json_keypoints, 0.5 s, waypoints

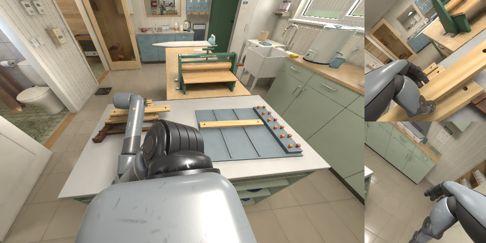R 585 -68 340, 0 0 -100, 100 0 0, 96, tips 17 -13 122, 29 106 123, 6 107 125, -18 107 121. L -129 704 107, 0 23 -97, 1 -97 -23, 40, tips 17 -19 123, 26 -75 125, 6 -75 125, -13 -42 57. Base. Head 83 45. Camera 60 81 587, 9 70 -70, 99 -12 0
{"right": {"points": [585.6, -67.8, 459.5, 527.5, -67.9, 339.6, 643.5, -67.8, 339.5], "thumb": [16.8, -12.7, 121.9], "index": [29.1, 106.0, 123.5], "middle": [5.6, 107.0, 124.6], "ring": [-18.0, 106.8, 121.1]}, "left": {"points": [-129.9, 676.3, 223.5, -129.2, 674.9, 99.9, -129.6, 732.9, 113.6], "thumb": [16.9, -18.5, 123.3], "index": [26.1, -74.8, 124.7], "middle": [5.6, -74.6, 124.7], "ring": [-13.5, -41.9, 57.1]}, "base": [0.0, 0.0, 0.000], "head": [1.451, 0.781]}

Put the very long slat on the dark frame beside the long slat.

{"right": {"points": [585.9, -68.2, 459.3, 527.8, -68.2, 339.4, 643.8, -68.2, 339.3]}, "left": {"points": [-189.6, 625.3, 215.3, -190.0, 630.7, 93.4, -190.2, 674.8, 103.7], "thumb": [17.8, -35.4, 119.9], "index": [25.1, -65.1, 122.6], "middle": [5.6, -65.8, 121.8], "ring": [-13.2, -41.2, 57.8]}}
